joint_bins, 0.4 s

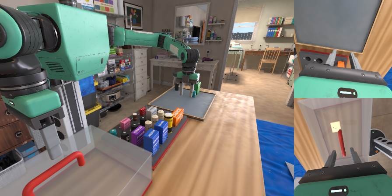R joints 85 97 -87 131 -91 88 -42, 364 -461 409, 0 1 -100, -97 25 0, 46. L joints 84 37 -97 96 83 -80 -45, 604 168 313, 0 0 -100, 97 -26 0, 44. Torso joints 667. Camera 627 -613 608, -29 87 -39, 95 31 -1

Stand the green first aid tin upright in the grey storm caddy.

128 128 128 128 128 128 128 107 128 160 134 118 132 126 84 102 129
